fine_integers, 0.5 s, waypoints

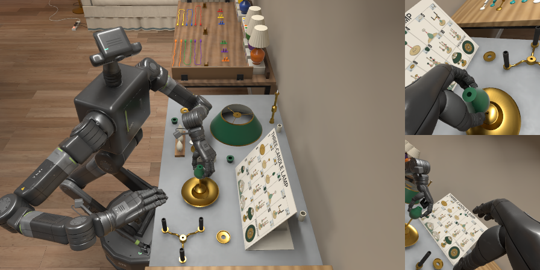R 328 -373 341, 35 54 -77, 42 64 64, 96, tips 15 -12 123, 21 106 124, 4 106 125, -13 107 122, -28 104 102. L 375 -34 153, -11 -24 -97, -92 39 0, 43, tips 15 -17 125, 23 -75 126, 6 -75 125, -10 -43 55, -22 -41 51. Base. Camera 681 -864 1197, -24 69 -69, 94 33 0
32798,-37251,34116,7934,26672,9689,9600,1494,-1205,12306,2111,10565,12424,395,10633,12532,-1254,10669,12162,-2815,10436,10223,37533,-3362,15299,16062,-24288,2078,4322,1486,-1699,12451,2338,-7509,12559,598,-7533,12541,-1006,-4334,5548,-2182,-4138,5093,0,0,0

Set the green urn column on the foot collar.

32805,-37237,34120,7931,26674,9677,9600,1492,-1200,12307,2112,10562,12425,393,10631,12533,-1256,10666,12164,-2816,10434,10224,37503,-3363,11186,16060,-24287,2076,2856,1621,-3791,12044,2254,-6479,12411,545,-6497,12282,-1020,-4365,5526,-2139,-4136,5092,11,2,3
